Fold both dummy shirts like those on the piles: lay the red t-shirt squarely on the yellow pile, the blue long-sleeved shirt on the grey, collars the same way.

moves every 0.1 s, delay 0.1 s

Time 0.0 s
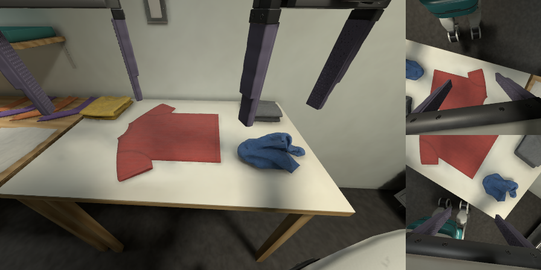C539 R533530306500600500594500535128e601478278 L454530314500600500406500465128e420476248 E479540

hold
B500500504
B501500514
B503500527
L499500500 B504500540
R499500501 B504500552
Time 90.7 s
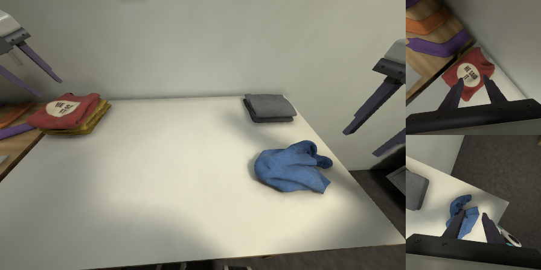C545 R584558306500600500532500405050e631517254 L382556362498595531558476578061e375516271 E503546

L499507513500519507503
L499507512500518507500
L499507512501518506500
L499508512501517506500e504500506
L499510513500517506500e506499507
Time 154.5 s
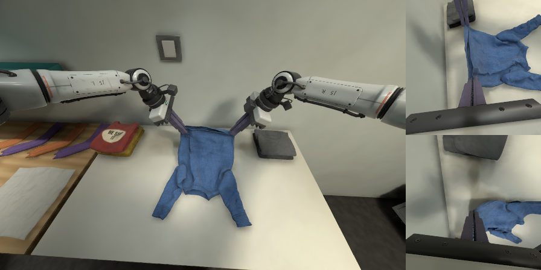C545 R532605363457589514494513401003e602533292 L482605366544589510495514401003e406528302 E503546

R498466484498500501500 L498465483498500499500
R498466484498500501500 L498465484498500499500
R498466484 L498466484
R497465484499499501500 L498466485499501499500
R497466485 L498466485e492482490
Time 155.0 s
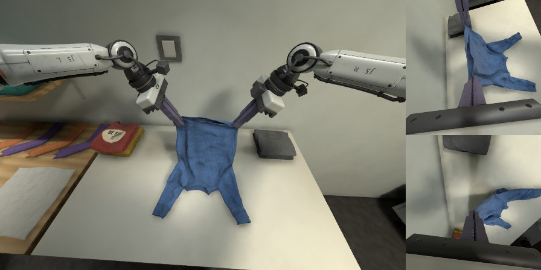C545 R530586354455589512494511401003e607525287 L481586357545589508495511401003e399519297 E503546

R497467485e504482493 L497466485
R497466485e503481493 L497466485499500500500
R497466485 L497466485
R497465485 L496465485
R496463486500499499500 L495463484500499500500
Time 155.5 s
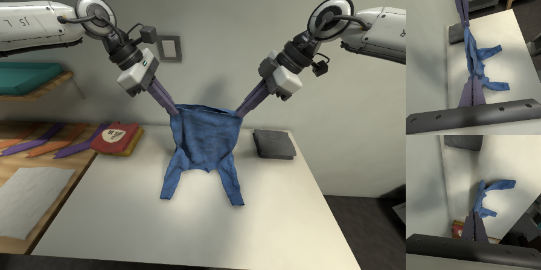C545 R529567346455589512495511401003e610515283 L479567348546589507495510401003e395510291 E503546

R494461486501498499500 L494460482501498500500
R492459486502496499500 L493459481501497500500
R491458487503495499500 L491458480501496500500
R490458488503495498500e491478497 L490458479501495500500e490483479
R488458489503495498500e488477497 L489459479502494500500
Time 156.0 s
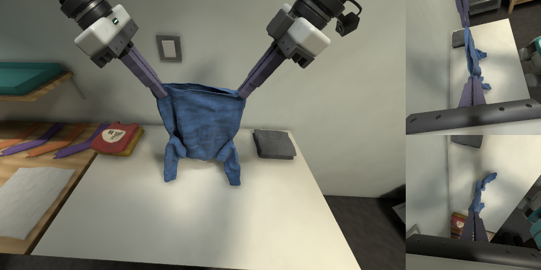C545 R524545339457589513502515401003e607505281 L475545338545588512501513401003e389502281 E503546

R488460490504494498500e487480499 L488460479502494500500
R488463492505494498500e487482499 L488463480502494500500
R487467494505493498500e486483499 L489466482502493500500
R486472496505493498500 L488471483502492500500
R485476498505493499500 L488476485502492501500
